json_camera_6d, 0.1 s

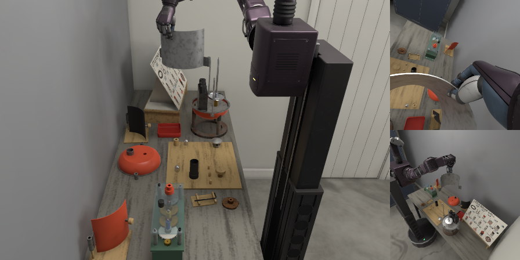R -97 -377 1358, 9 72 69, -40 66 -63, 0, tips 13 33 104, 18 43 105, 4 42 105, -10 38 102, -23 40 91. Base. Camera 983, 3 -85 -52
{"arm": {"position": [-0.097, -0.377, 1.358], "rotation": [0.911, 0.225, -0.346, -0.404, 0.660, -0.633], "gripper": 0.000, "thumb": [0.013, 0.033, 0.104], "index": [0.018, 0.043, 0.105], "middle": [0.004, 0.042, 0.105], "ring": [-0.010, 0.038, 0.102], "little": [-0.023, 0.040, 0.091]}, "base": [0.000, 0.000, 0.000]}

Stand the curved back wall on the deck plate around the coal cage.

{"arm": {"position": [-0.087, -0.389, 1.385], "rotation": [0.861, 0.270, -0.431, -0.495, 0.640, -0.587], "gripper": 0.000, "thumb": [0.013, 0.071, 0.078], "index": [0.015, 0.017, 0.089], "middle": [0.004, 0.030, 0.097], "ring": [-0.009, 0.036, 0.101], "little": [-0.023, 0.040, 0.091]}, "base": [0.000, 0.000, 0.000]}
